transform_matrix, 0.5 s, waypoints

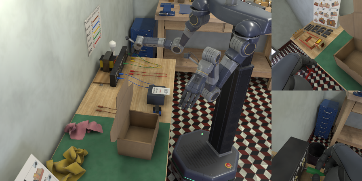R 363 -726 32, 36 -22 -91, -53 -84 -1, 1, tips 17 34 106, 19 57 108, 7 44 66, -10 42 59, -21 41 54. L 448 302 306, 13 -17 -98, -78 -63 0, 96, tips 15 12 123, 21 -106 124, 4 -106 125, -13 -107 122, -28 -104 102. Base. Camera 1038 1193 1089, -29 -77 -57, -93 36 -1
right matrix: 0.765 -0.535 0.359 0.363 -0.488 -0.845 -0.220 -0.726 0.420 -0.007 -0.907 0.032; gripper: 0.001; thumb: 0.017 0.034 0.106; index: 0.019 0.057 0.108; middle: 0.007 0.044 0.066; ring: -0.010 0.042 0.059; little: -0.021 0.041 0.054
left matrix: 0.614 -0.778 0.134 0.448 -0.759 -0.629 -0.170 0.302 0.216 0.003 -0.976 0.306; gripper: 0.096; thumb: 0.015 0.012 0.123; index: 0.021 -0.106 0.124; middle: 0.004 -0.106 0.125; ring: -0.013 -0.107 0.122; little: -0.028 -0.104 0.102
base: 0.000 0.000 0.000

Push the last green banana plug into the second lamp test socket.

right matrix: 0.766 -0.534 0.359 0.375 -0.487 -0.845 -0.219 -0.730 0.420 -0.007 -0.907 0.032; gripper: 0.000; thumb: 0.019 0.051 0.098; index: 0.022 0.041 0.099; middle: 0.007 0.044 0.064; ring: -0.010 0.042 0.057; little: -0.022 0.042 0.052
left matrix: 0.614 -0.778 0.134 0.448 -0.759 -0.629 -0.170 0.302 0.216 0.002 -0.976 0.306
